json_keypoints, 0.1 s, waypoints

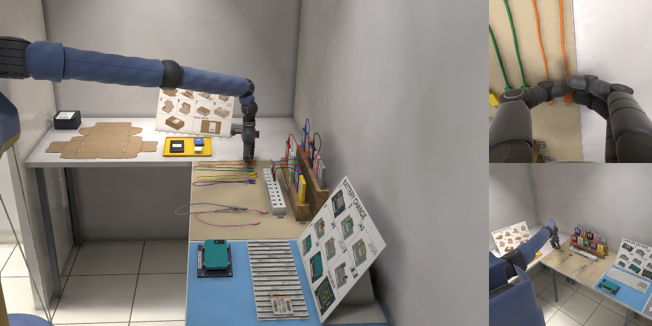R 685 -997 8, 3 0 -100, 100 1 3, 0, tips 0 -14 158, 15 4 160, -15 13 160. Base. Camera -1538 -1182 1012, 91 8 -42, 10 -99 3
{"arm": {"points": [681.2, -996.9, 127.9, 674.9, -997.0, 7.6, 694.9, -996.7, 8.2], "thumb": [0.0, -13.9, 157.9], "index": [15.2, 3.6, 159.5], "middle": [-15.2, 13.4, 159.6]}, "base": [0.0, 0.0, 0.000]}

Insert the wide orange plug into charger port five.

{"arm": {"points": [680.5, -995.8, 147.5, 674.3, -995.6, 27.3, 694.3, -995.4, 27.9], "thumb": [0.0, -11.5, 156.8], "index": [15.2, 2.2, 158.8], "middle": [-15.2, 10.6, 158.6]}}
